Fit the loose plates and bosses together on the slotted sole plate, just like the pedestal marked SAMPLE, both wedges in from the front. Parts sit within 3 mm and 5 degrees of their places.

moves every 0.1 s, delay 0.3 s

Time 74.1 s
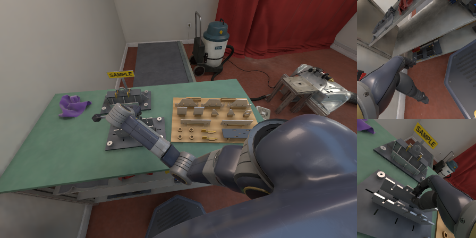C552 R436634356498600508486492599000t515540624i524553625m508553625r490543556l478542551e503619289 L430742215500600500547500412096t515512623i521394624m504394625r487393622l472396602e447617176 E472552

R502498500
hold
hold
hold
R501499499501501499500
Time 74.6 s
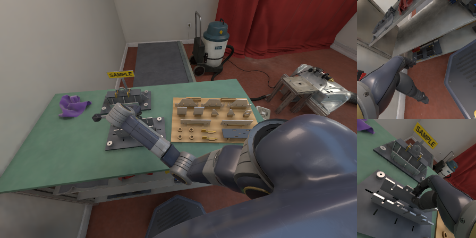C552 R437634356498600508486492599000t515540624i524552625m509553625r490543556l478542551e503619290 L430742215500600500547500412096t515512623i521394624m504394625r487393622l472396602e447617176 E472552

R501500499502502498500
R501501498501502499500
R501502498
R501504499
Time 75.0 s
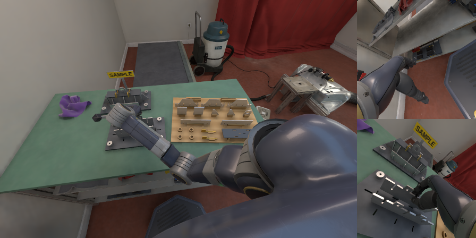C552 R437634356499600509488491599000t515540624i524552625m509553625r490543556l478542551e503619289 L430742215500600500547500412096t515512623i521394624m504394625r487393622l472396602e447617176 E472552

R501504500
R501503499
R502503499
R501503499
